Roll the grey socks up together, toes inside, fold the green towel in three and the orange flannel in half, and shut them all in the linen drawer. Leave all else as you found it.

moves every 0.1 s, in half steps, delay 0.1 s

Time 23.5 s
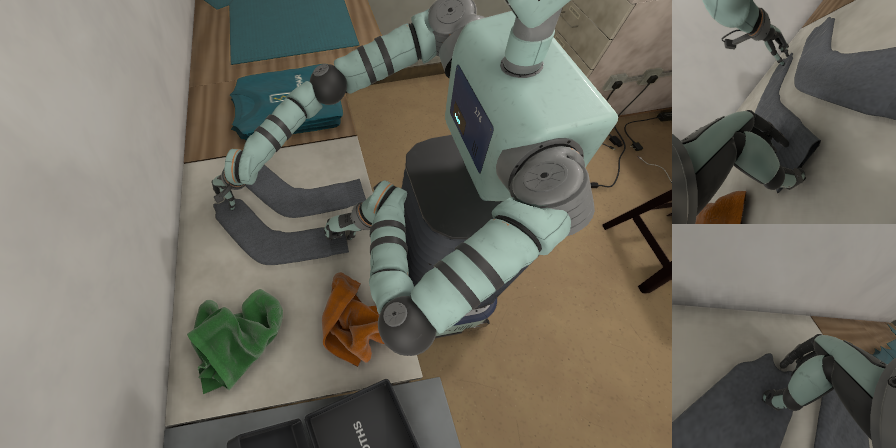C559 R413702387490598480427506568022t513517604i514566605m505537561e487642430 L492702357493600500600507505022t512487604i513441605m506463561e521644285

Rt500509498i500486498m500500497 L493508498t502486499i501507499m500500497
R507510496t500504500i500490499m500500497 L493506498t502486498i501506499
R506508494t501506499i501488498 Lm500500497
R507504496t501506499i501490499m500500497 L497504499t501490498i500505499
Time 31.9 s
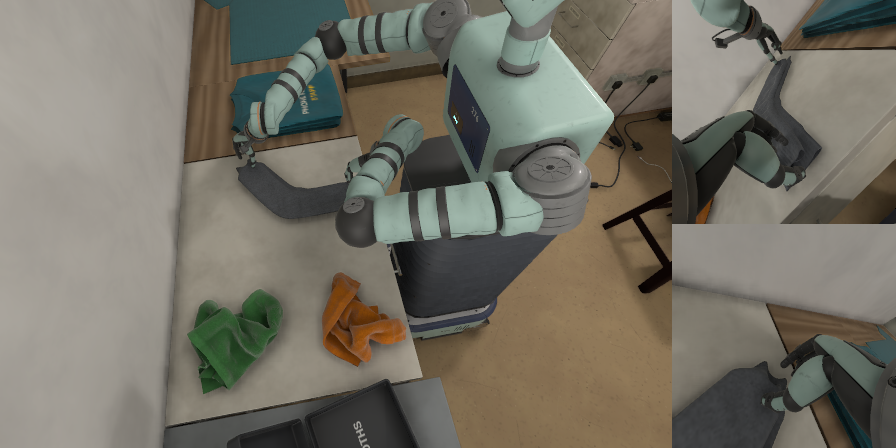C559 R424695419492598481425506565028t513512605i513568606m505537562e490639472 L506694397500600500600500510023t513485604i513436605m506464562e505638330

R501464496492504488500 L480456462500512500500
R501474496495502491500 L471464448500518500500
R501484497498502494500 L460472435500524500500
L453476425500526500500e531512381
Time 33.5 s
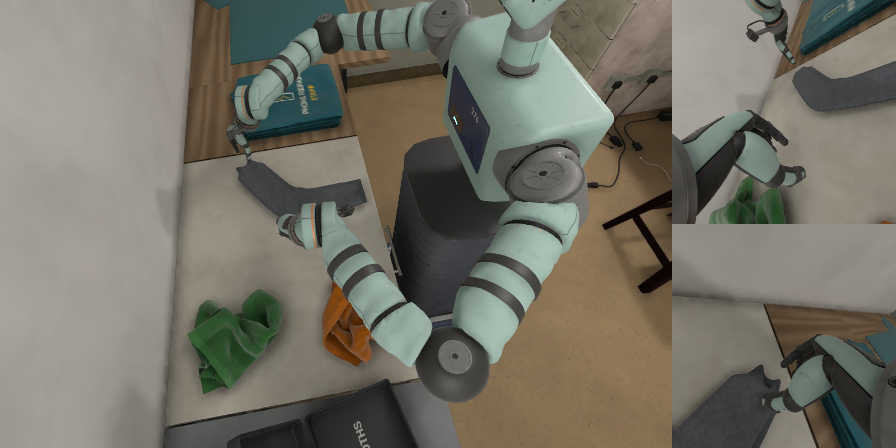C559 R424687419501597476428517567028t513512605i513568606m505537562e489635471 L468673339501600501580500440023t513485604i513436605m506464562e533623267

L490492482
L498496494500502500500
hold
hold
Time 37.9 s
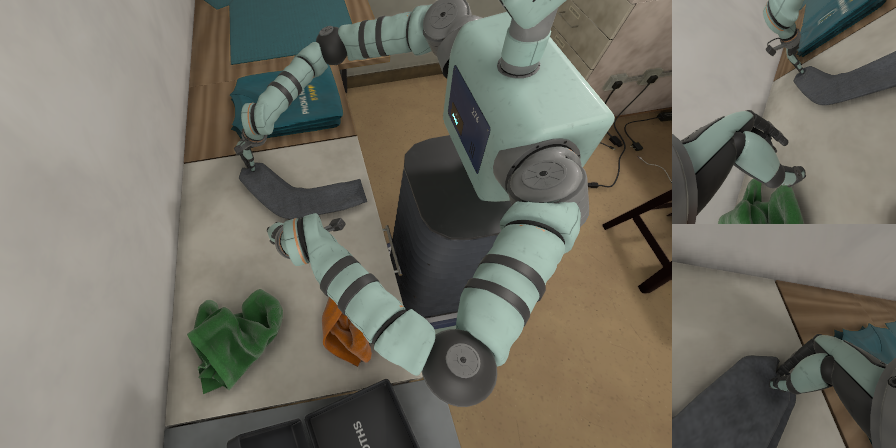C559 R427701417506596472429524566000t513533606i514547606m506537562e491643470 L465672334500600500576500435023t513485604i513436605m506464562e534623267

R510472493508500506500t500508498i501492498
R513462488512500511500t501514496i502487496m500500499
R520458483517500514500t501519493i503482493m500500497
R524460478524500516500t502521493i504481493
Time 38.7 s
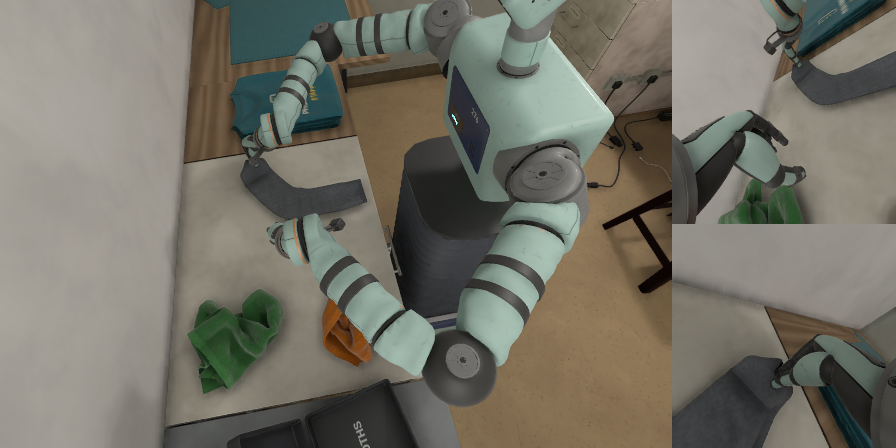C559 R434690411486599496427492568000t512534606i513546606m505538558e487637464 L465672334500600500576500435023t513485604i513436605m506464562e534623267

R535494464531500524500e526602443
R535502466531502524500e559658435
R538512473531504524500m500500498e571642431
R540516473531504524500m500500498e571608431
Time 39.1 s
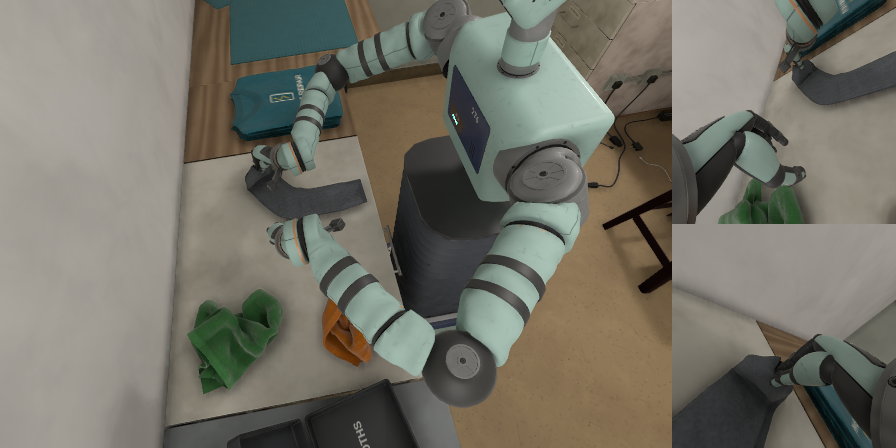C559 R440688403469593518431465563000t513535606i515547607m505538556e492656452 L465672334500600500576500435023t513485604i513436605m506464562e534622267

R539522471529504524500m500500498e563576434
R536526470529504524500m500500498e553550441
R533528473528504523500m500500498e539532450
R529528478523504520500e531522459
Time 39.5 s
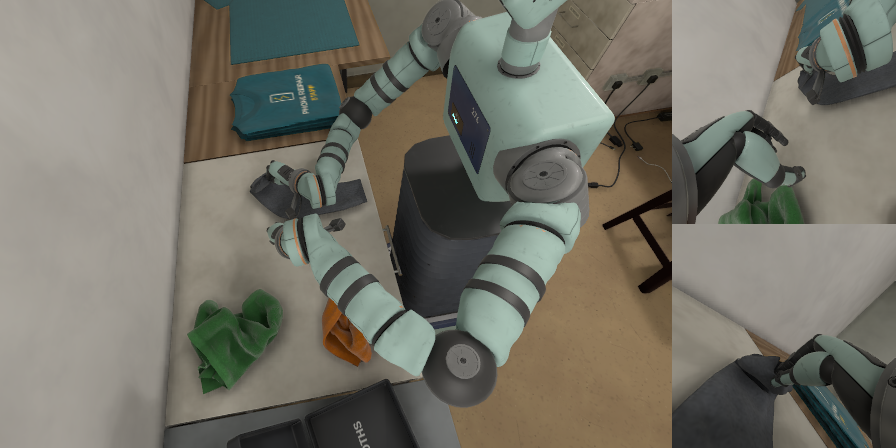C559 R447692397454580538441440555000t513536606i515547607m505538555e506674438 L465672334500600500576500435023t513485604i513436605m506464562e534622267

R520520485515502514500
R514512491509500508500
R510504497505500503500
R504500501
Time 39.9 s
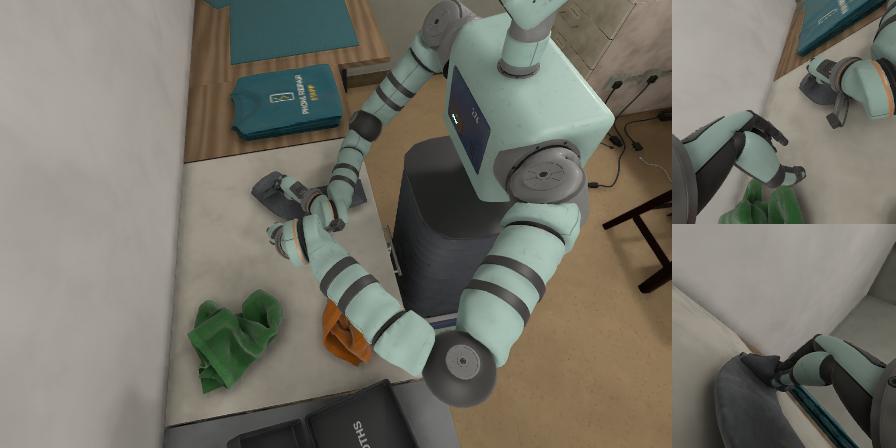C559 R451697393447569549449428547000t513536606i515547607m505538553e512678431 L465672334500600500576500435023t513485604i513436605m506464562e534623267

hold
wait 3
R501496504
hold
R501498504
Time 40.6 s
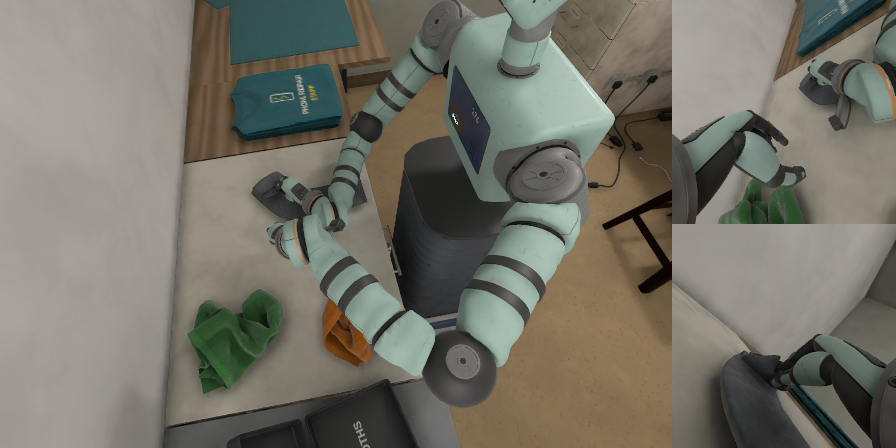C559 R452697393447568550449427546000t513536606i515547607m505538553e512678431 L465672334500600500576500435023t513485604i513436605m506464562e534623267

hold
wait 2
Rt501509497i500490496m500499501
R501496502t500487501i498508500m500499503
Rt500476500i498520499m500499505
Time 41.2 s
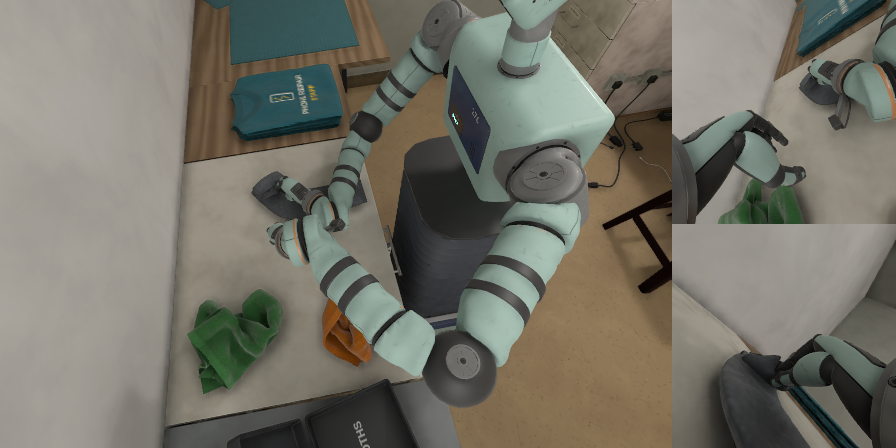C559 R452697393447568550449427546000t512535606i515547607m505538554e512678431 L465672334500600500576500435023t513485604i513436605m506464562e534623267

Rt501477498i498523498m500498507
Rt500481498i499517499m500498504
Rt500491498i499507499m500500504
Rt500493499
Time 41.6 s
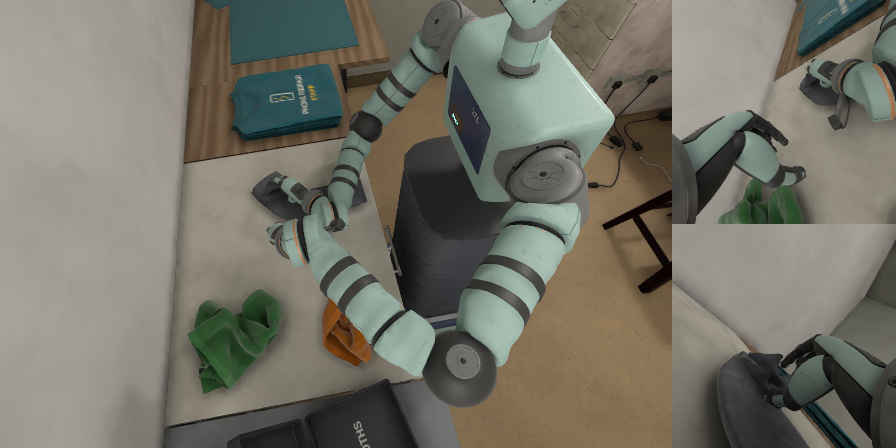C559 R451697393447568550449427546025t513515604i513568605m505536560e512678431 L465672334500600500576500435023t513485604i513436605m506464562e534623267

Rt500493500
Rt500493500
Rt499492500
R503496501e506504498
R503494501t499492500
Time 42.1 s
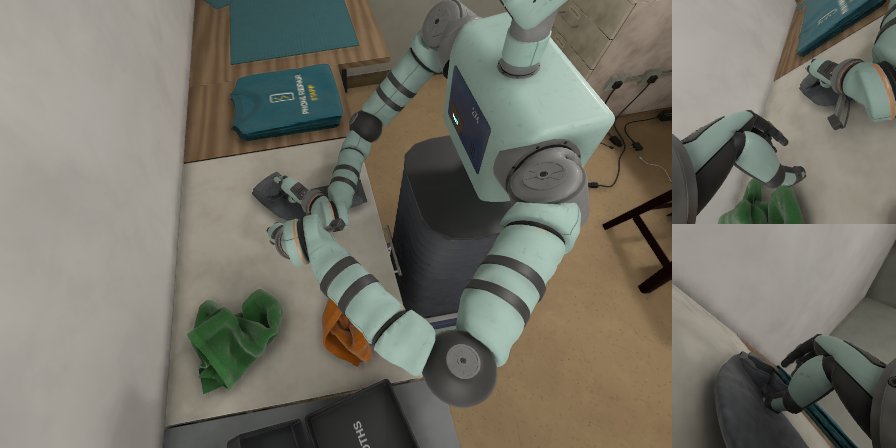C559 R451697393447568550449427546028t513513604i512569605m505537562e512678431 L465672334500600500576500435023t513485604i513436605m506464562e534623267

R503494501
R503494501t500493500
R503492503
R501492504t500495501e506504498
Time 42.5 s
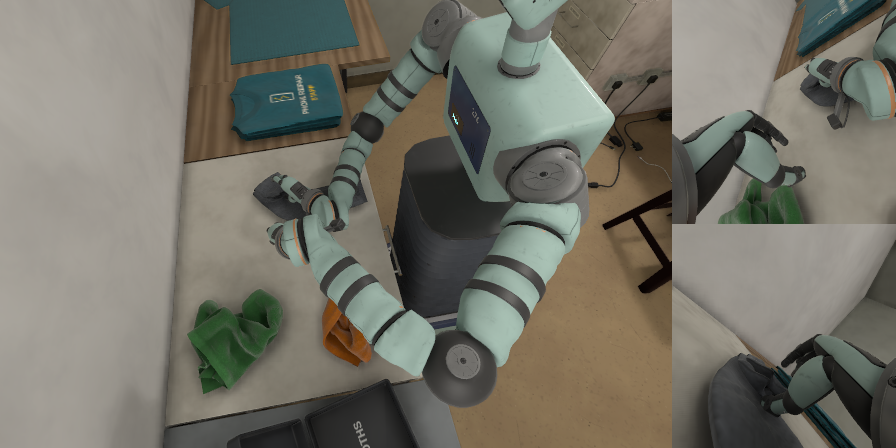C559 R452696393447568550449427546032t512509604i512569605m505537562e513679431 L465672334500600500576500435023t513485604i513436605m506464562e534623267

R501492502t500497501
R503492501t500499501
R503492501t500501500
R501492502t500502500
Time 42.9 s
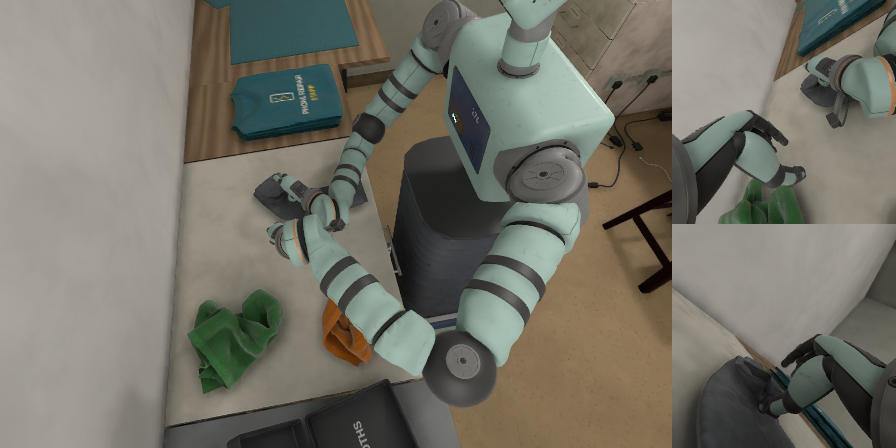C559 R452695393447569550449427546035t512505605i512569605m505537562e514679431 L465672334500600500576500435023t513485604i513436605m506464562e534623267

R501492502t500504500e505502496
R503492503
R503494503
hold
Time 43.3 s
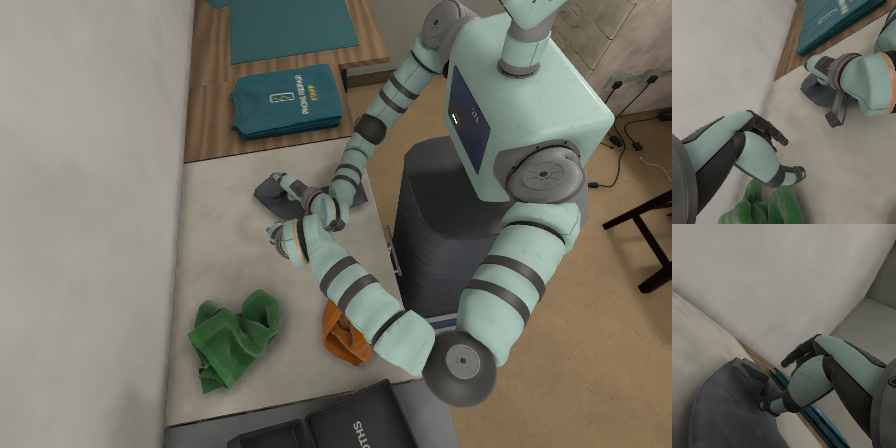C559 R452694393447569550449427546032t513508605i512569605m505537562e515680430 L465672334500600500576500435023t513485604i513436605m506464562e534623267

R501492502497500499500e503502497
R501486502494500494500e506504498
R501478504488500487500e504502499
R499470504484500484500e505502496
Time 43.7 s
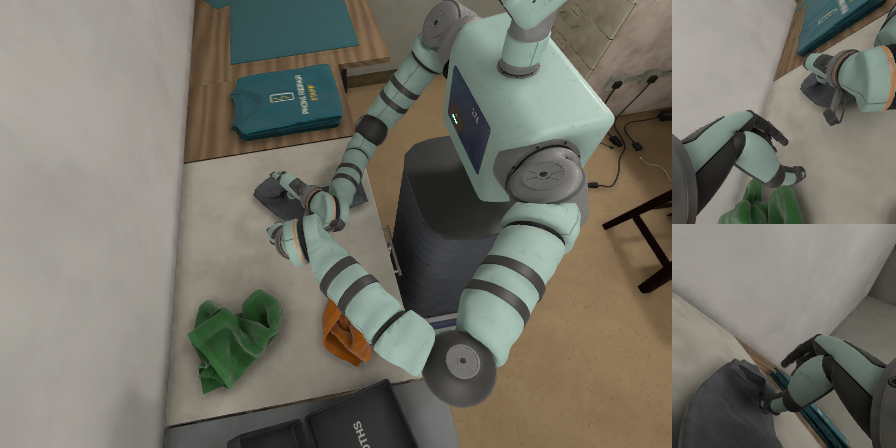C559 R451693393449571548448429548031t513509605i512569605m505537562e516681430 L465672334500600500576500435023t513485604i513436605m506464562e534623267

R497468505479500479500e506500492
R496470508478500476500t500501499i500497500
R493476511478498476500t500503499i500496500
R488484516475498474500t500504500
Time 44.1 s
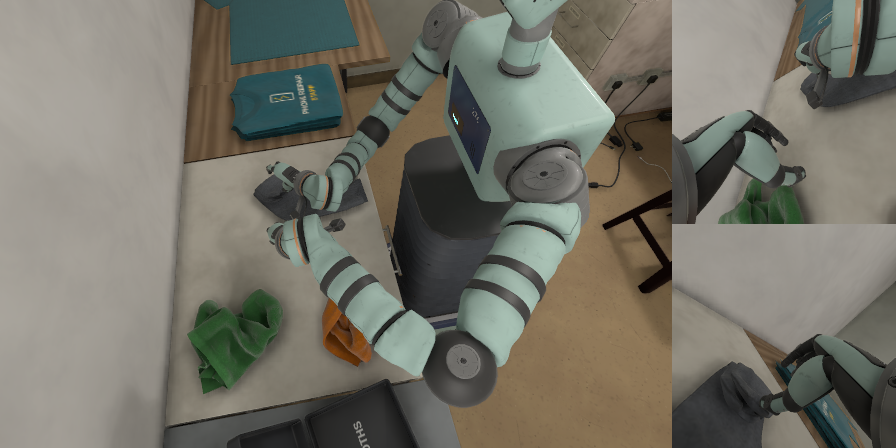C559 R451687394461585536438447557031t513509605i512568605m505537562e517681429 L465672334500600500576500435023t513485604i513436605m506464562e534622267

R483492520475498474500t500502500
R481498521477498474500t500507500i501494500m500500499
R480500523477498474500t500501500i500499500m500500501
R480502523477498474500t500506499i501494499m500500499
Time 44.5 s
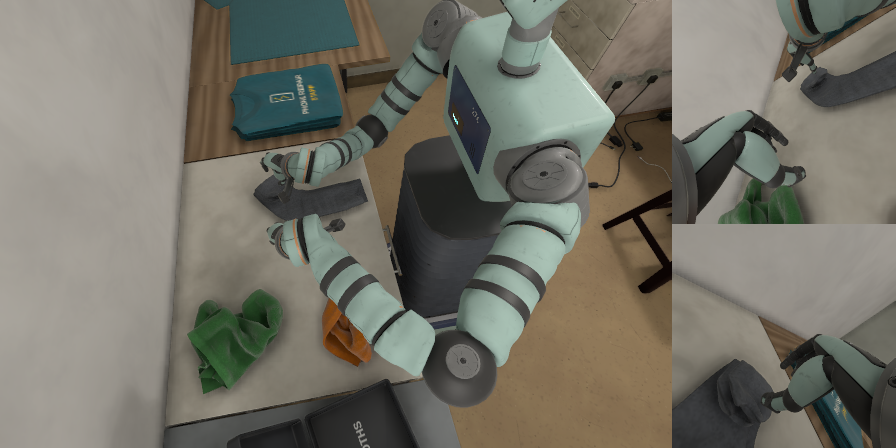C559 R448686397479596519428472564025t513513604i513564605m505537562e516680428 L465672334500600500576500435023t513485604i513436605m506464562e534623267

R480502523478498476500t500499500i500502500m500500501
R481502521478498476500
R483502520480498477500e480486502
R486502517483498480500e480486504
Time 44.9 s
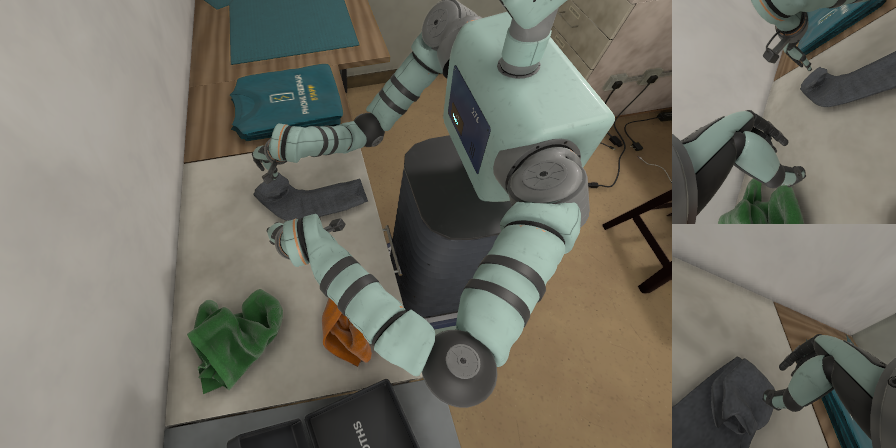C559 R444687401499600501424498565022t513515604i513563605m505537562e513678428 L465672334500600500576500435023t513485604i513436605m506464562e534623267

R492500513488500487500
R494498508491500492500
hold
hold
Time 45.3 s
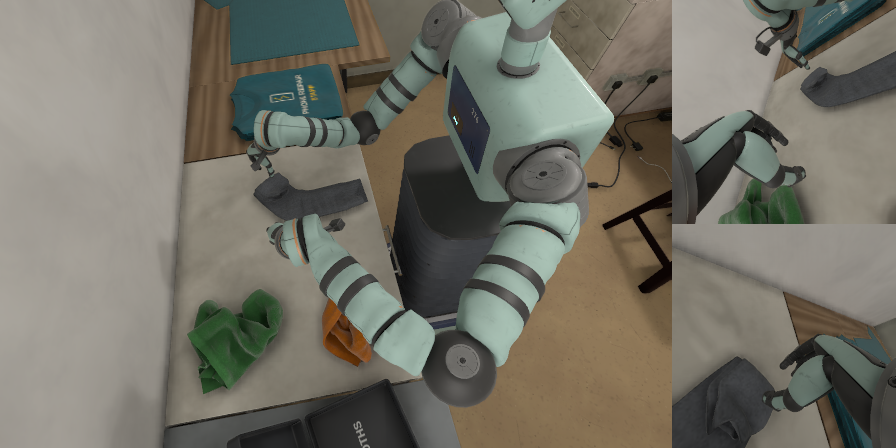C559 R441688403510599491424514564023t513514604i513564605m505537563e510676428 L465672334500600500576500435023t513485604i513436605m506464562e534623267

R503496503500500500500
hold
hold
hold
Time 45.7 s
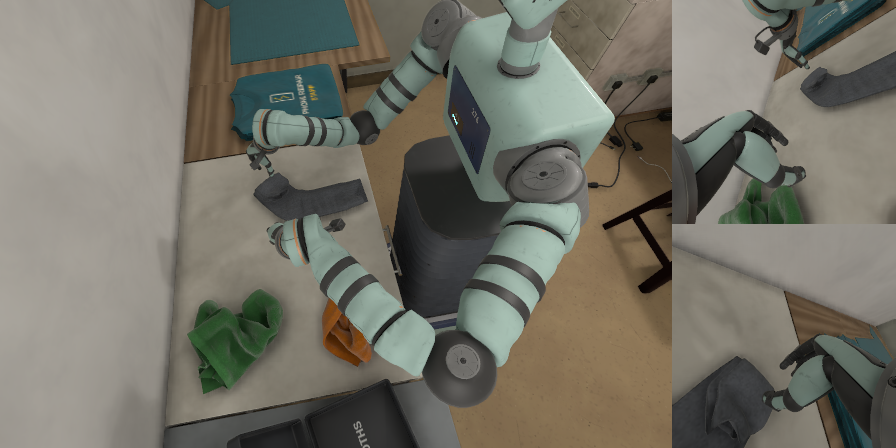C559 R441688403511599491424514564024t513514604i513564605m505537563e510676428 L465672334500600500576500435023t513485604i513436605m506464562e534623267

Re482492529
Re467482555
R501498502e460474565
Re457464568
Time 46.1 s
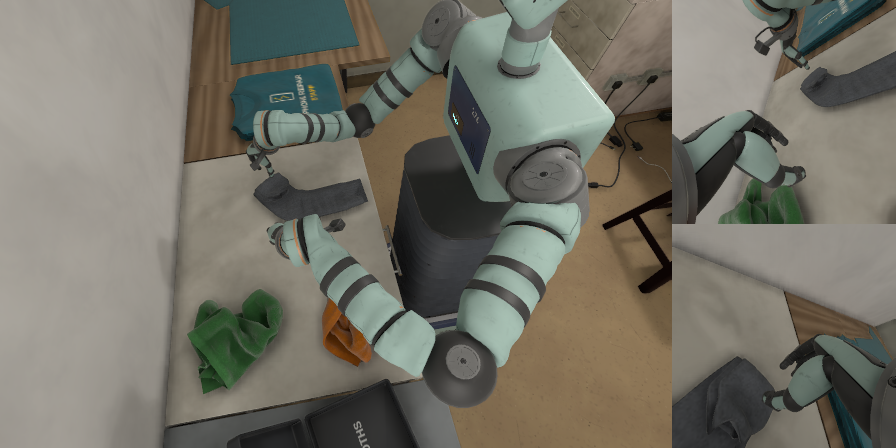C559 R441688403511599491424514564024t513514604i513564605m505537563e507674434 L465672334500600500576500435023t513485604i513436605m506464562e534623267

R501496504e452452572
Re450436573
Re448422569
R503494501e451410558
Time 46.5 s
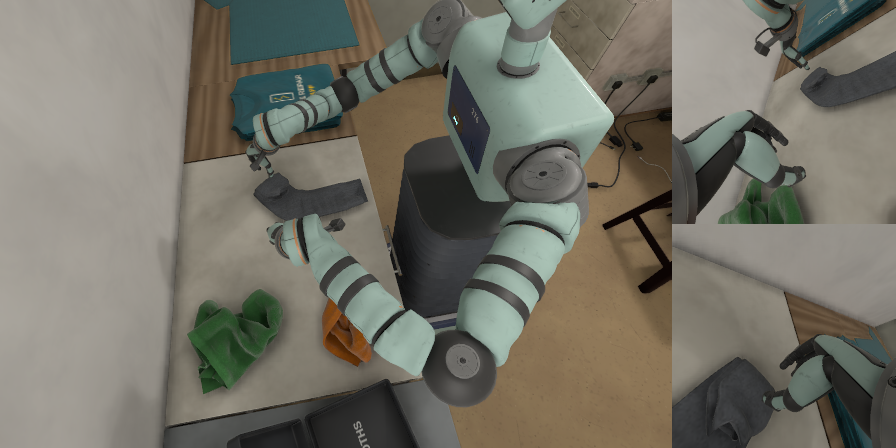C559 R441688403510599492424513564024t513514604i513564605m505537563e498665448 L465672334500600500576500435023t513485604i513436605m506464562e534623267

Re456404546
Re462400533
Re469398520
R501494504e477408507
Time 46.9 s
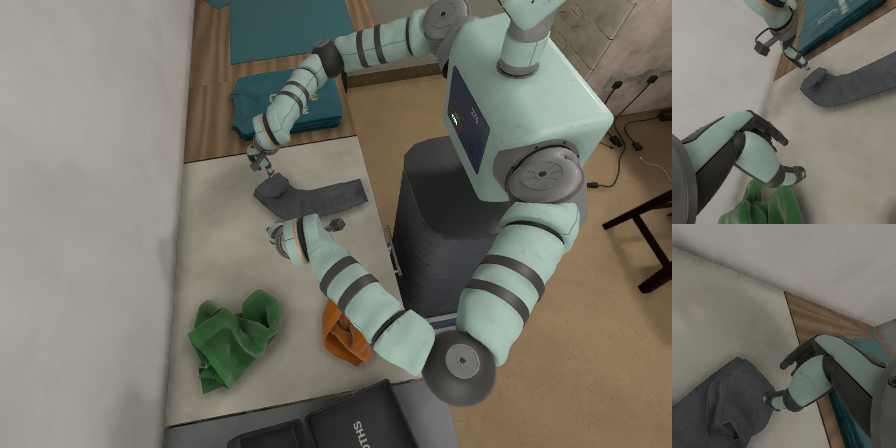C559 R441688403511599492424513564024t513514604i513564605m505537563e488644459 L465672334500600500576500435023t513485604i513436605m506464562e534623267

Re490450501
hold
hold
hold
R503504501
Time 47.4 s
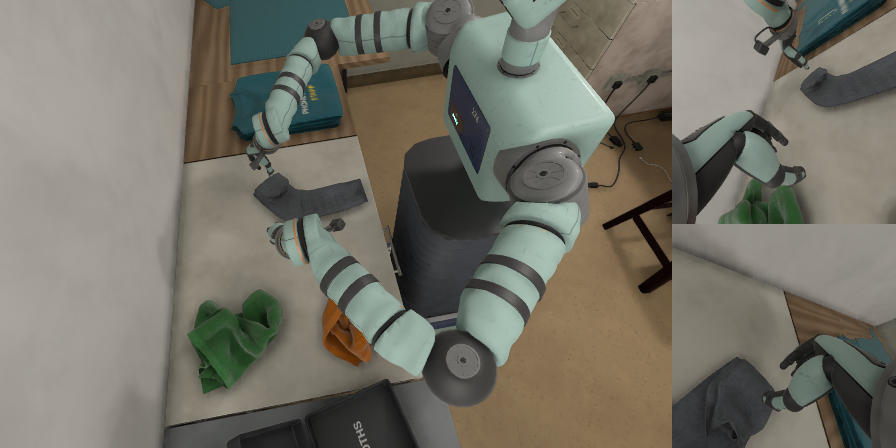C559 R441688403511599491424514564024t513514604i513564605m505537563e485632460 L465672334500600500576500435023t513485604i513436605m506464562e534622267

R502512499
R501520497
R501526497
R501532497
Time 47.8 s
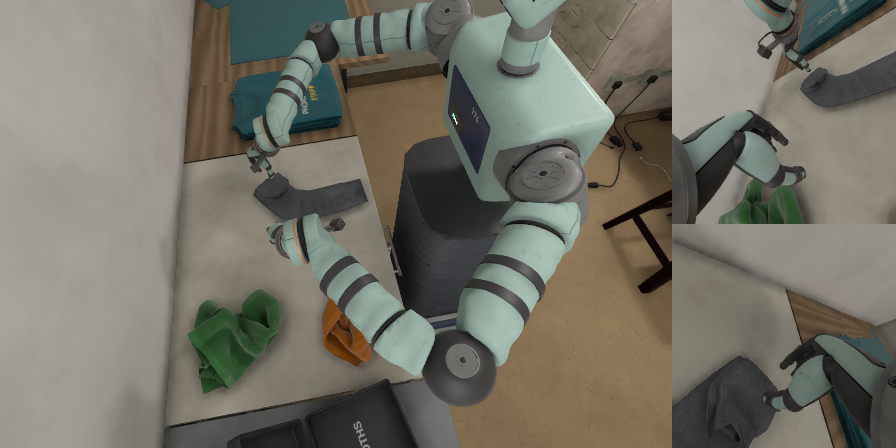C559 R441691403511599491424514564024t513514604i513564605m505537563e485634459 L465672334500600500576500435023t513485604i513436605m506464562e534622267

R500536500
R500532500
R503524501
R503514501
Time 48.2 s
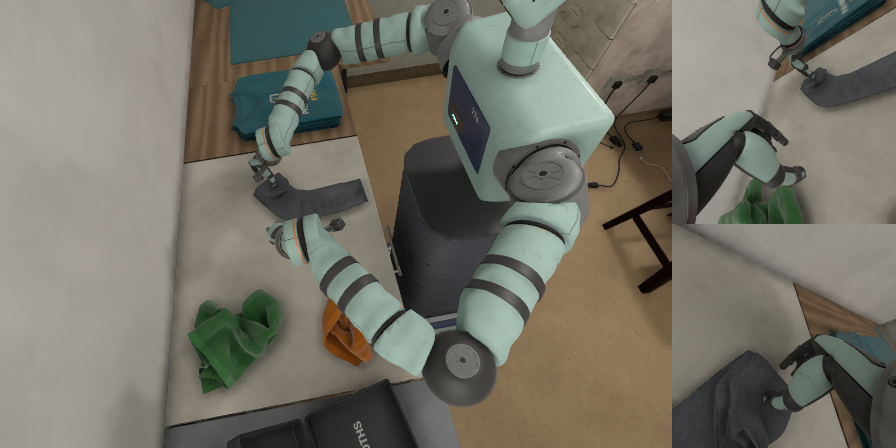C559 R441699402511599491424514564024t513514604i513564605m505537563e486639458 L465672334500600500576500435023t513485604i513436605m506464562e534622267

R503508501t500501500
hold
R504502501t500503500i500498500 L503498501
R504502499497500499500t500503500i500497500m500500499
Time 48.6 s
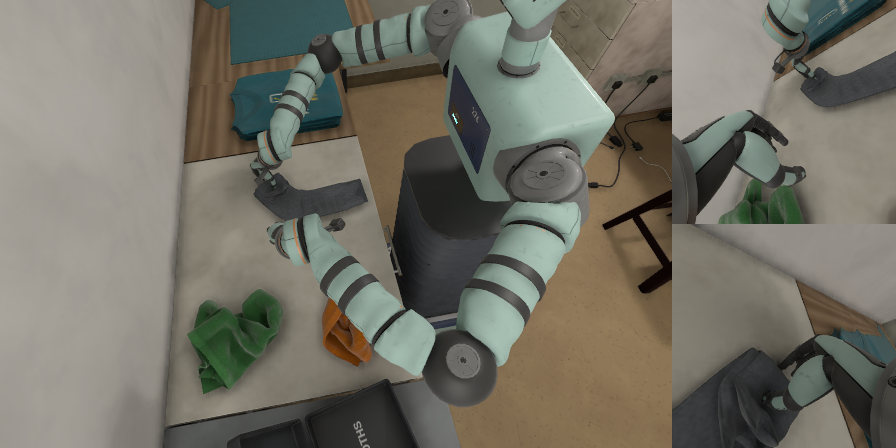C559 R441701402511599491424514564023t513515604i513564605m505537563e486640457 L465672334500600500576500435023t513485604i513436605m506464562e534622267

R506500498497500497500t500507499i500493499m500500498
R506500498496500495500t501511498i501489498m500500497
Ri501491499m500500497
R504498501497500497500t501512498i501491498m500500497
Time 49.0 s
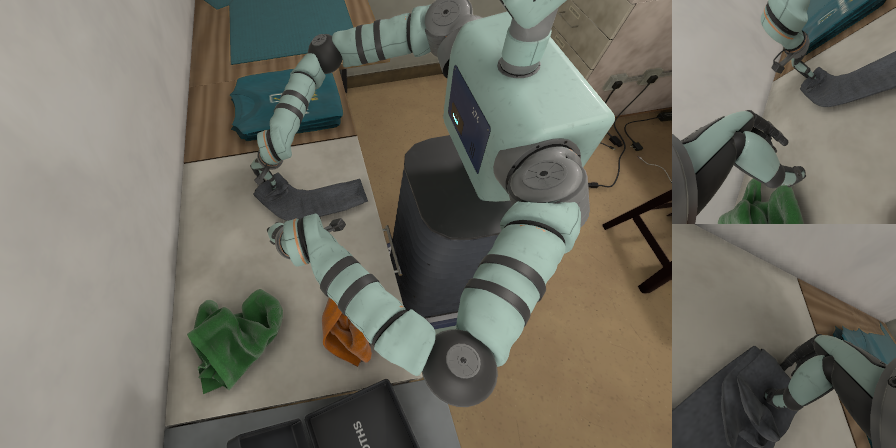C559 R441701402513599489425517563016t513519604i513558604m505537561e487640458 L465672334500600500576500435023t513485604i513436605m506464562e534623267

R504498501497500497500t501510498i501492498m500500497
R504498501497500497500t501509498i501493498
R504498501497500497500t500507498i500494499m500500497
R504498499497500497500t500507499
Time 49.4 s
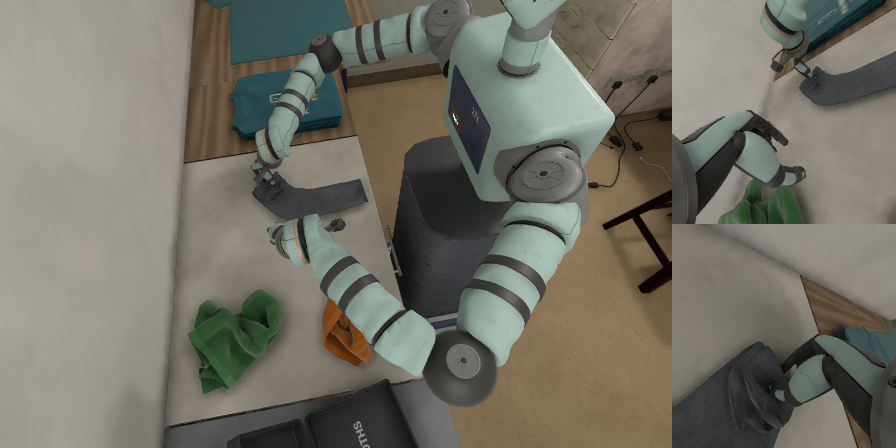C559 R442701401515598487425520563002t514528602i514549602m505537557e487640458 L465672334500600500576500435023t513485604i513436605m506464562e534623267

R504498499497500497500i500496500m500500498
R504496499497500497500t501507499i501495499m500500498
Rt501508498i501493498
R504498501499500498500m500501498
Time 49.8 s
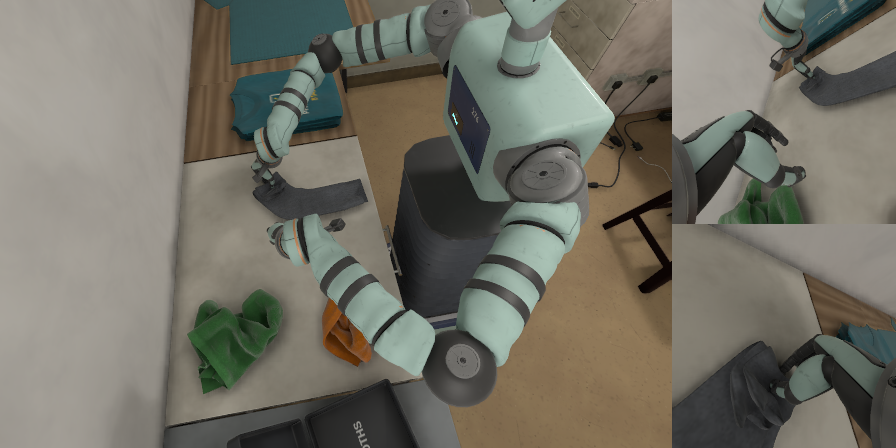C559 R443701401518597485426523563000t513531603i514548603m505537555e487640458 L465672334500600500576500435023t513485604i513436605m506464562e534623267

Ri501493498
Rt501508498
Ri501492498
Rt501509497
hold
Rt501510497i502491497
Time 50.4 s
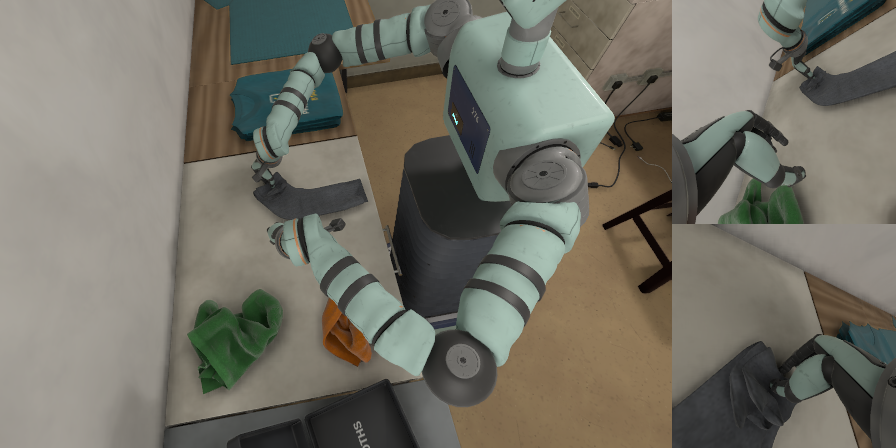C559 R443701401519597485426524562000t513531603i514548604m505538553e487640458 L465672334500600500576500435023t513485604i513436605m506464562e534623267

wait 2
R503496501
R504488499501500502500
R506478498504498505500t501511496
R510468497507496508500
R513458494511492513500i501490496
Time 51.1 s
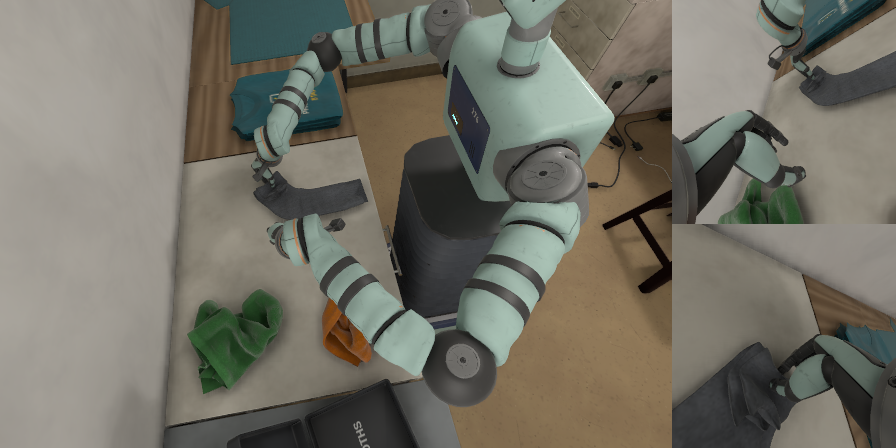C559 R443699400517597486425522562000t513531604i515548604m505538553e486639459 L465672334500600500576500435023t513485604i513436605m506464562e534623267

R516454491514490517500
R520460490515490520500
R521468487516488524500
R522472485519486526500
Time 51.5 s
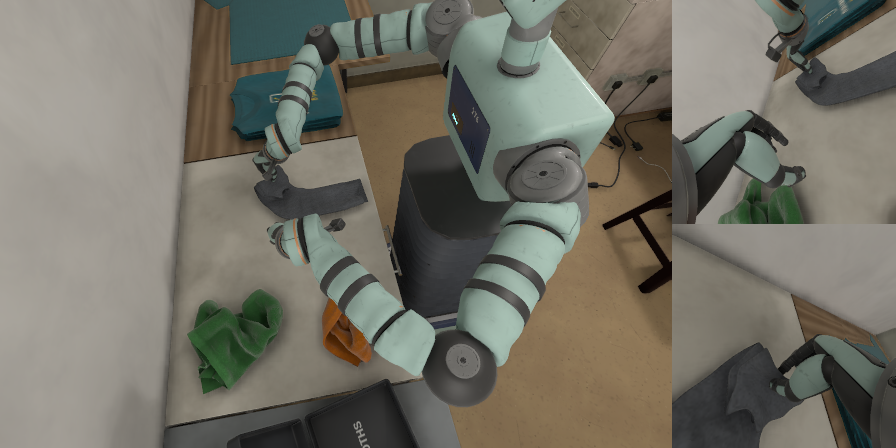C559 R446691399505600496419507558000t513531603i514548604m505538553e485634458 L465672334500600500576500435023t513485604i513436605m506464562e534622267

R525478486519486526500
R525484488517488526500
R526492481514486525500e507546483
R525498479512484524500e546658494
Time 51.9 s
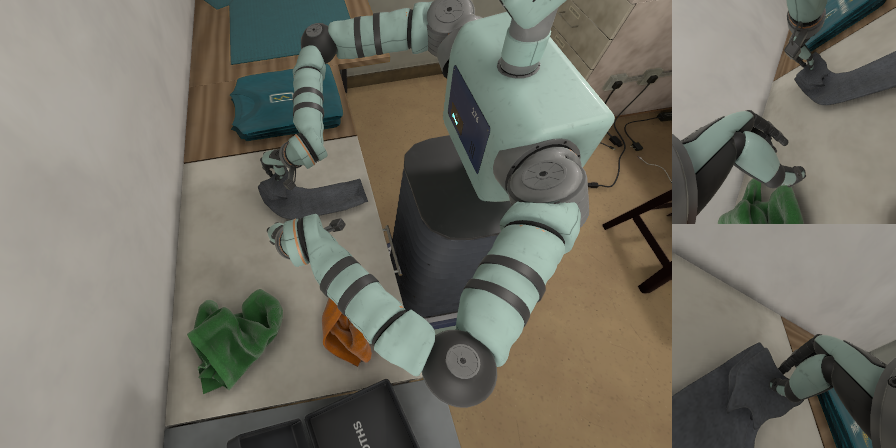C559 R450686396485598509415482549000t513532603i514548604m505538553e484630453 L465672334500600500576500435023t513485604i513436605m506464562e534623267

R523502493512490525500e566674496
R524508503514492529500e552608492
R531512492514488531500e532554490
R531516486514486531500e522534489
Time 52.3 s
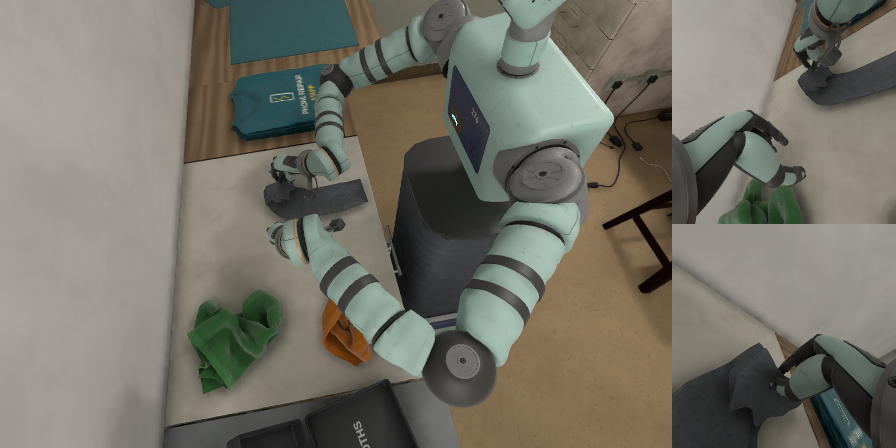C559 R454686393465592515416462538000t514532603i514548604m505538553e494658452 L465672334500600500576500435023t513485604i513436605m506464562e534623267

R529522485512486532500e516524491
R529528486510486532500e512520492
R526530490510488530500e512518492
R522530491508490525500e513518489
